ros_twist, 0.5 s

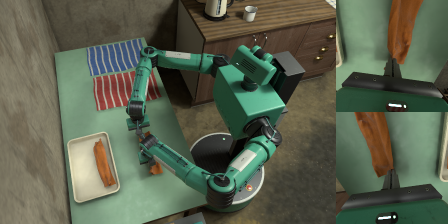R 594 -76 870, 0 2 -100, 100 -2 0, 2. L 586 118 871, -1 -5 -100, -100 2 1, 2. Base. Camera 721 729 2139, -20 -56 -80, -95 31 2

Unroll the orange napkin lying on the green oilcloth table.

right_twist: {linear: {x: -0.077, y: 0.001, z: 0.083}, angular: {x: 0.00, y: 0.00, z: 0.00}}
right_gripper: {position: 0.001}
left_twist: {linear: {x: -0.067, y: 0.001, z: 0.083}, angular: {x: 0.00, y: 0.00, z: 0.00}}
left_gripper: {position: 0.000}
cmd_vel: {linear: {x: 0.000, y: 0.000}, angular: {z: 0.000}}
